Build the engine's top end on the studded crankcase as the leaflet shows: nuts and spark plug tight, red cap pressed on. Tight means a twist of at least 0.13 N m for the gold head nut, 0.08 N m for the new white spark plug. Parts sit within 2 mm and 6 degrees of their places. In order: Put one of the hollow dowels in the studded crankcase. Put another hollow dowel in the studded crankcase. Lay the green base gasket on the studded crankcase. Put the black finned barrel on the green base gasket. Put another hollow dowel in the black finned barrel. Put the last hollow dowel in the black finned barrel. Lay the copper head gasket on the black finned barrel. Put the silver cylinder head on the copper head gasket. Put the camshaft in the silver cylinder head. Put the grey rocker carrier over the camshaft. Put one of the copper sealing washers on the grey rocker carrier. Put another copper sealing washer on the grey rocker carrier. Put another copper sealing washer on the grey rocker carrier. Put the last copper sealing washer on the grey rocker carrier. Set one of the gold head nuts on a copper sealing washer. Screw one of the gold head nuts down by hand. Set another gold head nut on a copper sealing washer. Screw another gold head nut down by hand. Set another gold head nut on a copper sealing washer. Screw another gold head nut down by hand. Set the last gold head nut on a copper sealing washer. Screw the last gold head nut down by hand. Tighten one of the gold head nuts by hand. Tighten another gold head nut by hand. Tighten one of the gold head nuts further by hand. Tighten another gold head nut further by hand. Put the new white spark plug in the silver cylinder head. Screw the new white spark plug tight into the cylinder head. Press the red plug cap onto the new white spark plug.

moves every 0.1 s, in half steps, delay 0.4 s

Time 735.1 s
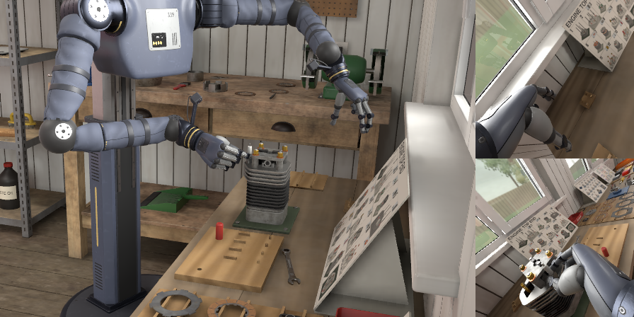C517 R514617623594533509509499400002t513535624i519559626m506545563r490543556l478542551e397603605 L588605671499600500426499568094t515508624i524399625m506399625r490459566l479461560e554531763

R500502503501530501500t511519493i498476489
R500502503501530501500
R499504501501528501500
R493510505501520501500t498517493i503479490
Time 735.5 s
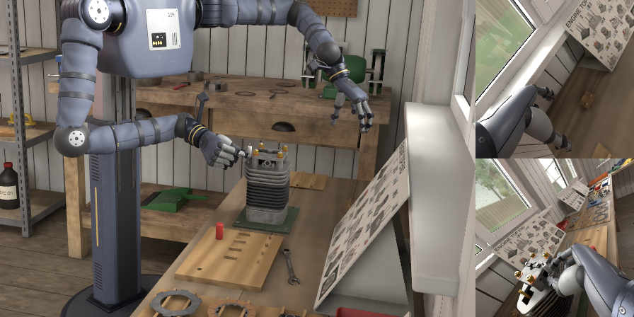C517 R513618623593533487487499401000t515537623i523559626m506545563r490543556l478542551e403609617 L588605671499600500426499568094t515508624i524399625m506399625r490459566l479461560e554531763

R490512508501512501500t496518493i503481492
hold
R489512506
hold
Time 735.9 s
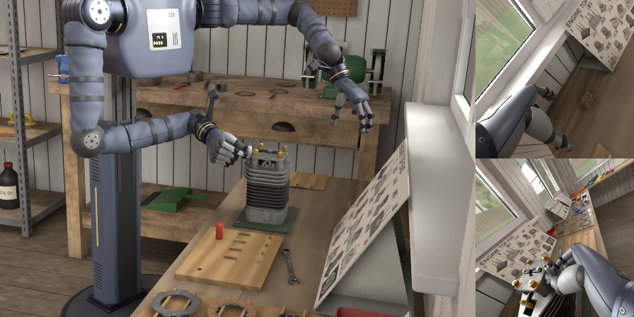C517 R515617622590532470469499405000t521538623i516556625m506545563r490543555l478542551e409611627 L589605671499600500426499568094t515508624i524399625m506399625r490459566l479461560e554531763

hold
R499500499500500500500
hold
Rt499518493i503481492
hold
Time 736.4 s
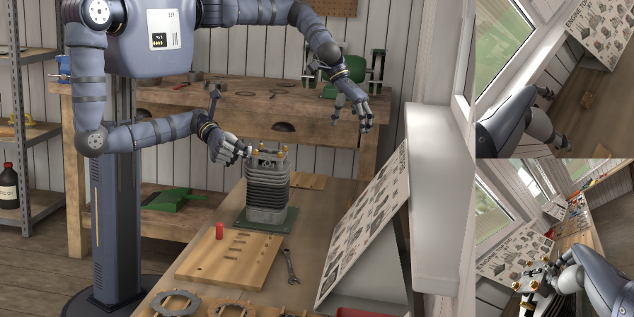C517 R515617623589532468467499406000t519538623i517557625m506545563r490543556l478542551e410612628 L589605671499600500426499568094t515508624i524399625m506399625r490459566l479461560e554531763

R499500499500500500500
hold
Rt501518492
hold
R500500500
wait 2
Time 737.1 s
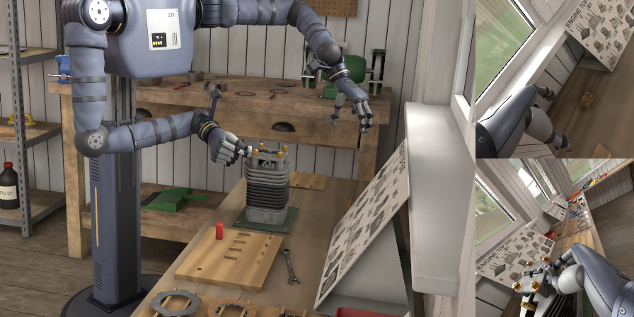C517 R515616623589532468467499406000t518539623i517555625m506545563r490543555l478542551e410612628 L588605671499600500426499568094t515508624i524399625m506399625r490459566l479461560e554531763

hold
Rt501515495i502485494
Rt500506498i500494498
Rt500499500i500501500
Rt500498500i500502500
Rt500497500i500503500
Rt500496500i500504500
Rt498491501i498508500m500501503r500499502l500499501
Rt497490501i498507500m500500505r500498506l500498505
Rt497493501i498505500m500497506r500499505l500499504
Ri499503500m500498506r500499507l500500505
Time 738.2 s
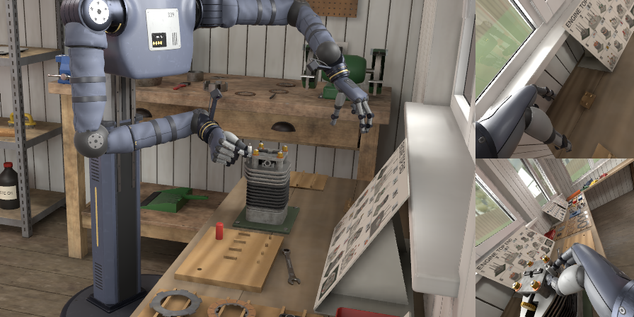C517 R515616623589532468467499406000t518536623i518557625m506545563r490543556l478542551e410612628 L588605671499600500426499568094t515508624i524399625m506399625r490459566l479461560e554531763

Rt499500500m500501504l501499504
Rm500501504r500499504l501499504
Rt500501500
Rr500500501
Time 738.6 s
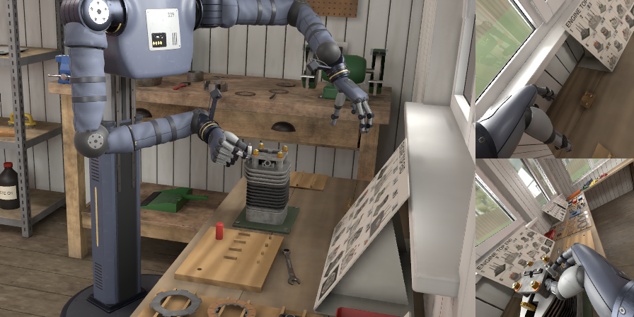C517 R515616623589532468467499406013t515527624i516565625m506543568r490541561l478540555e410612628 L588605671499600500426499568094t515508624i524399625m506399625r490459566l479461560e554531763

Rm500500502
hold
R493506502501496501500
R487512502503490503500
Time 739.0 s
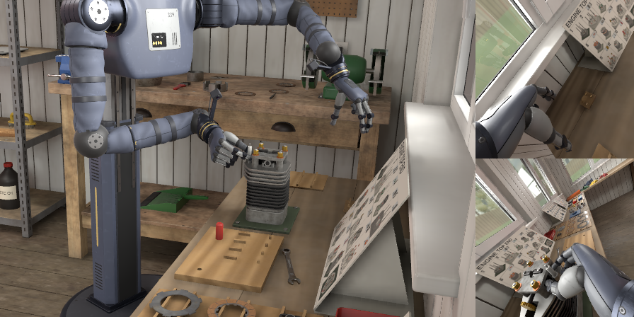C517 R515616623589532468467499406013t515527624i515567625m506544573r490540566l479539559e410612628 L588605671499600500426499568094t515508624i524399625m506399625r490459566l479461560e554531763

R489510501502482504500
R496504496500474503500
R500500494500470500500
R500500494500468500500
R500500494500466500500e470474435
